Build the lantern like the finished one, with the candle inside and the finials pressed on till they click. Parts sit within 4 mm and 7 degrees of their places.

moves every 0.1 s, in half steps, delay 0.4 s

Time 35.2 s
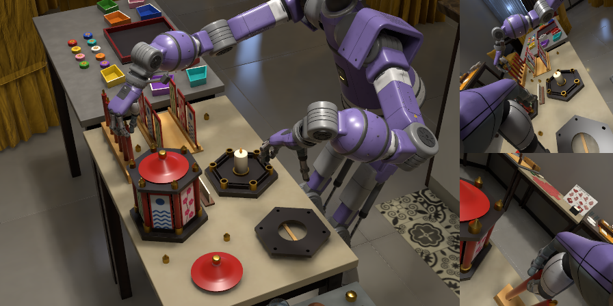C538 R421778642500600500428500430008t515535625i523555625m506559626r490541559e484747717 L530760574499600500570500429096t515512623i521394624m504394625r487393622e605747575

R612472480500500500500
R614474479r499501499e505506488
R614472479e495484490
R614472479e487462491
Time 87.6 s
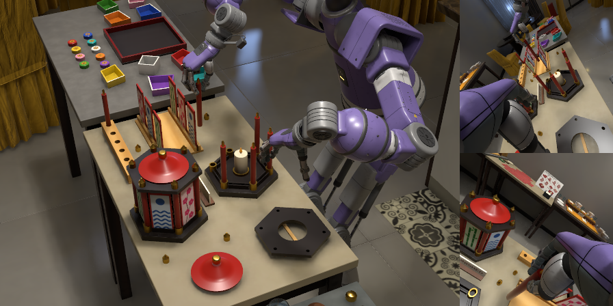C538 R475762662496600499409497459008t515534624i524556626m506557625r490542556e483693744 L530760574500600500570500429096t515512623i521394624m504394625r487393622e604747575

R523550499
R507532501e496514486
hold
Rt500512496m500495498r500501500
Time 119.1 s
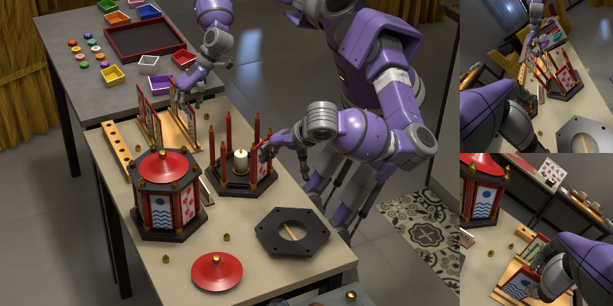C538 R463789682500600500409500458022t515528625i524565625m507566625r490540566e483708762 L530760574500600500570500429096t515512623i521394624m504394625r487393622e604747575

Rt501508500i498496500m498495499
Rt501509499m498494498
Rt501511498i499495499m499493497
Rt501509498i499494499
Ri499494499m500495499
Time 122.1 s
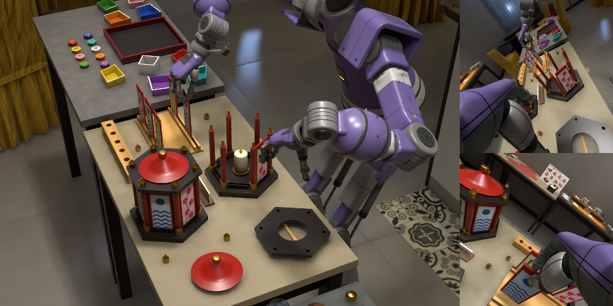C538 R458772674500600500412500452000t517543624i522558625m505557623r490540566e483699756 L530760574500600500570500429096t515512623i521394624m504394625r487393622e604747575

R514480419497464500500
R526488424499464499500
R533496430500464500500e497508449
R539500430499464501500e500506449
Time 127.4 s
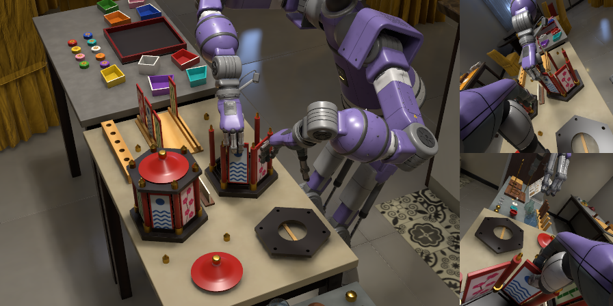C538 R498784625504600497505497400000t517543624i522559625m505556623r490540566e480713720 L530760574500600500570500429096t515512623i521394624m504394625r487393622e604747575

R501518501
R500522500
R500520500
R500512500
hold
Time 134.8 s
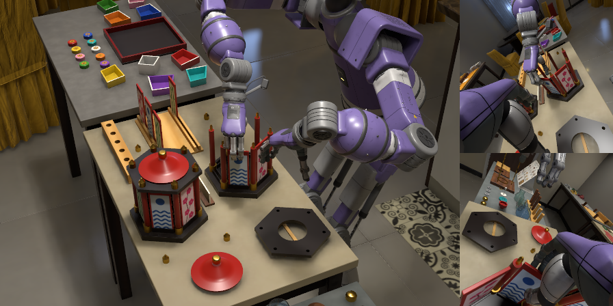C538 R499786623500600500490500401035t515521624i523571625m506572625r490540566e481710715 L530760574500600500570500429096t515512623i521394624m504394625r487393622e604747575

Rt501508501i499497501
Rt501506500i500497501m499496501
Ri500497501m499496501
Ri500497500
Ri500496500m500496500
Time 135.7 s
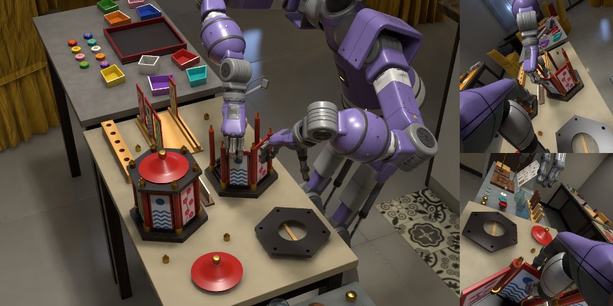C538 R499786624500600500490500401018t516531625i522565627m503564627r490540566e481710715 L530760574500600500570500429096t515512623i521394624m504394625r487393622e604747575

Ri500495499
Rm500499499
hold
hold
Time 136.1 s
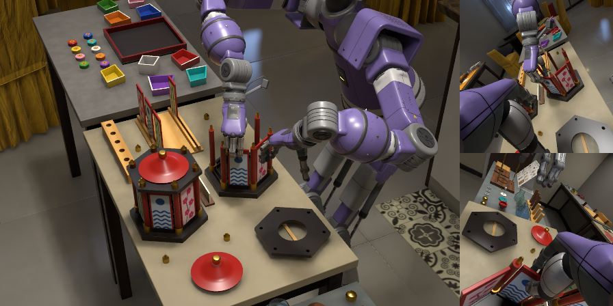C538 R499786624500600500490500401012t516532625i521559627m503558626r490540566e481710715 L530760574500600500570500429096t515512623i521394624m504394625r487393622e604747575

hold
hold
hold
hold
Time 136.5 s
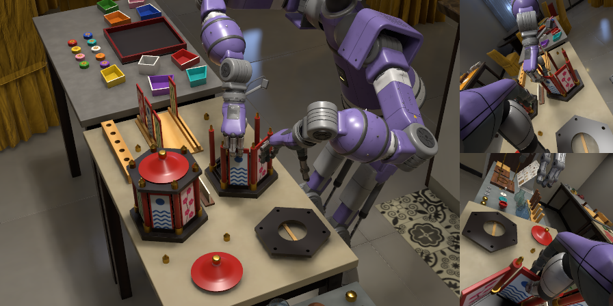C538 R499786624500600500490500401009t516532625i521556626m504556625r490540566e481710715 L530760574500600500570500429096t515512623i521394624m504394625r487393622e604747575

R500484500t499499500i503507500m502507501
R500468500t499496500i503510500m502510501
R500456500m502509500
R497452503500502500500e506464508
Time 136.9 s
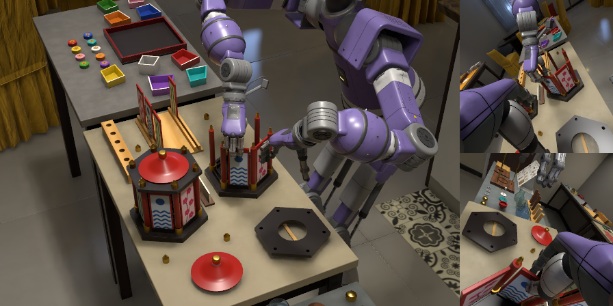C538 R499786624500600500490500401009t516532625i521556626m504556625r490540566e481710715 L530760574500600500570500429096t515512623i521394624m504394625r487393622e604747575

R481444515500510500500
R460436529500518500500
R441448547500528500500
R428464556500534500500
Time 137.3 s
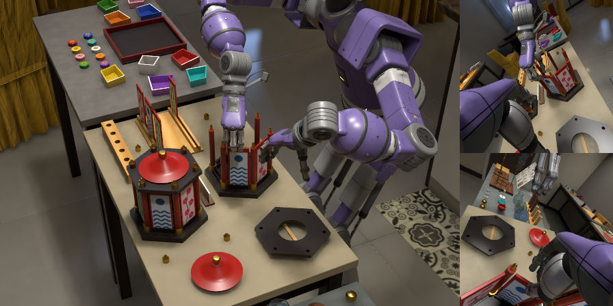C538 R499778624500600500489500401022t515528625i524565626m506566625r490540566e482705717 L530760574500600500570500429096t515512623i521394624m504394625r487393622e604747575

R421484561500538500500e497486560
R422496559500538500500e500490551
R425508559500538500500e500496548
R422518562503538500500
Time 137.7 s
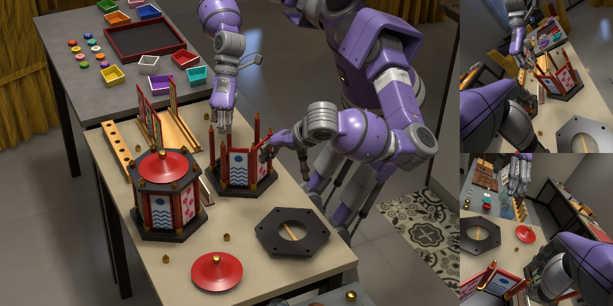C538 R487767632500600500471500404023t515528625i524566626m506566625r490540566e481699728 L530760574500600500570500429096t515512623i521394624m504394625r487393622e604747575

R422522559501538501500
R422526559500538500500
R421530561500540500500
R421528561500540500500e499514528
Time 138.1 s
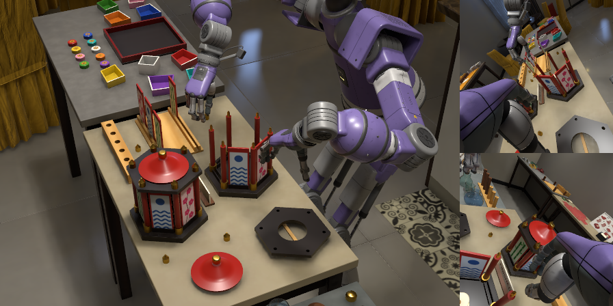C538 R473767644500600499448500414023t515528625i524566626m506566625r490540566e481698736 L530760574500600500570500429096t515512623i521394624m504394625r487393622e604747575

R424528558500538500500
R424530558501536501500
R429544555501534501500
R440550546501528501500
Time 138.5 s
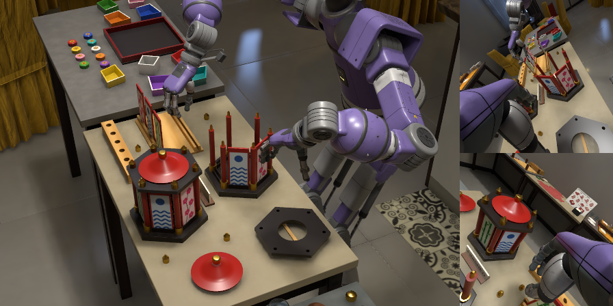C538 R454774658500600499424500436023t515528625i524566626m506566625r490540566e480702746 L530760574500600500570500429096t515512623i521394624m504394625r487393622e604747575

R466556529500518500500e494526497
R488550511
R500530500
hold
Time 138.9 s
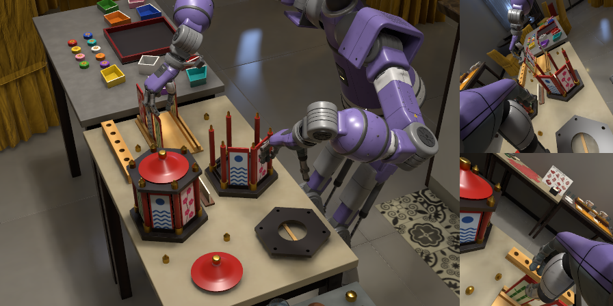C538 R439782669500600500410500456023t515528625i524566626m506566625r490540566e480708749 L530760574500600500570500429096t515512623i521394624m504394625r487393622e604747575

hold
hold
Rt500508500i498497500m498496500
Ri498495499m498494499
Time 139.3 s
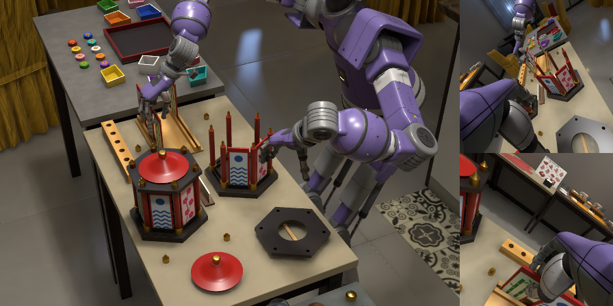C538 R437789671500600500409500459023t515528625i524566626m506566625r490540566e479711749 L530760574500600500570500429096t515512623i521394624m504394625r487393622e604747575

Rt500509499i498494499m499494498
Rt501511498i499494499m500494498
Rt502509498i499494499m500494498
Ri499494498m500495498
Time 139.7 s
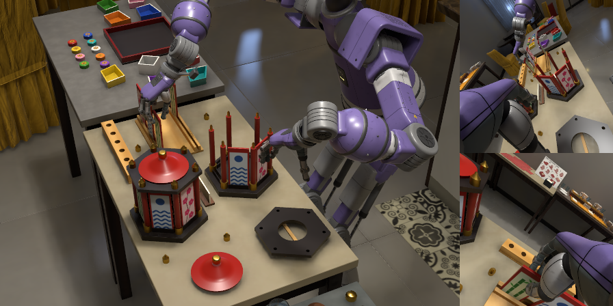C538 R438789671500600500409500459015t515533625i523563626m504563625r490540566e479711749 L530760574500600500570500429096t515512623i521394624m504394625r487393622e604747575

Rt501508498i499493497m500494498
Rt501512496i499493497m500494498
Rt501515494i500493497
Rt501516494m500493496
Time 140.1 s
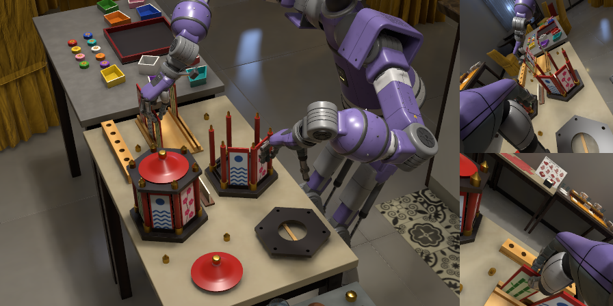C538 R438789671500600500409500459002t516540624i521557624m504557623r490540566e479711749 L530760574500600500570500429096t515512623i521394624m504394625r487393622e604747575

hold
Rt501517493
R500496500
R500478500
R500458500
R500446500
R500450500
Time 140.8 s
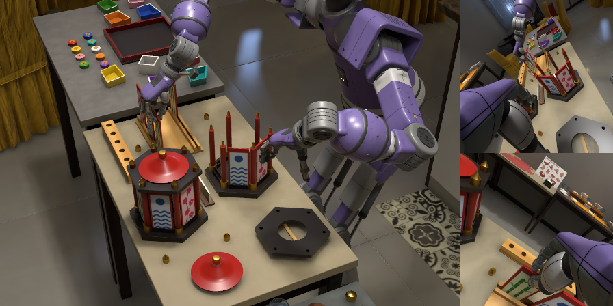C538 R438789671500600500409500458000t516542624i522557624m503556623r490540566e479711749 L530760574500600500570500429096t515512623i521394624m504394625r487393622e604747575

R500470500
Re501490496
hold
hold
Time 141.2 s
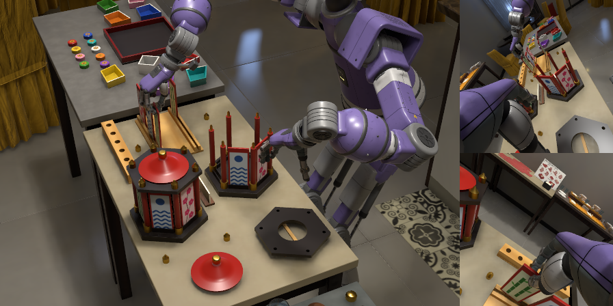C538 R438779671500600500409500459000t516542624i522557624m503556623r490540566e480707750 L530760574500600500570500429096t515512623i521394624m504394625r487393622e604747575

R510480495503494500500
R524456489504486501500
R539430481506476500500
R550414478507468498500e516452506
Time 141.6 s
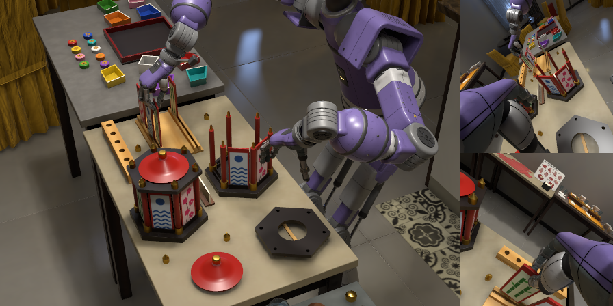C538 R438778671500600500409500459000t516542624i522557624m503556623r490540566e480705750 L530760574500600500570500429096t515512623i521394624m504394625r487393622e604747575

R557402473507464498500e518446500
R557406473508466497500e517454496
R565412470504470496500e517458496
R575424468500474494500
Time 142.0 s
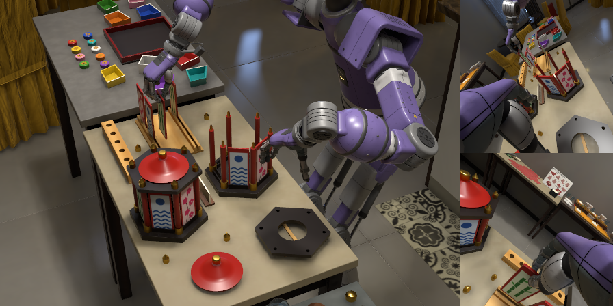C538 R443767668500600503415502447000t516542624i522557624m503556623r490540566e481701751 L530760574500600500570500429096t515512623i521394624m504394625r487393622e604747575

R589446464491480492500
R599466462485488489500
R601480462481494488500
R600486461478496488500e506488497
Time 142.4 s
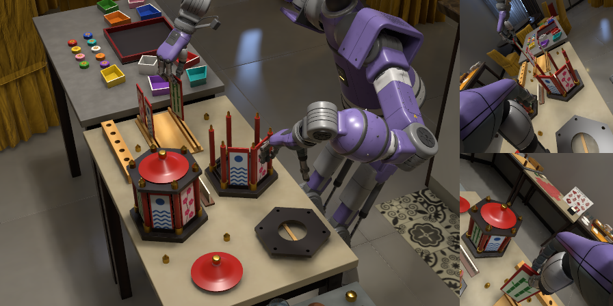C538 R457748662500600507429505429000t516542624i522557624m503556623r490540566e485691751 L530760574500600500570500429096t515512623i521394624m504394625r487393622e604747575

R603490461477496487500e505488491
R603492461477496487500e504490487
R603490461477496487500e502492480
R604490462478496488500e501490472
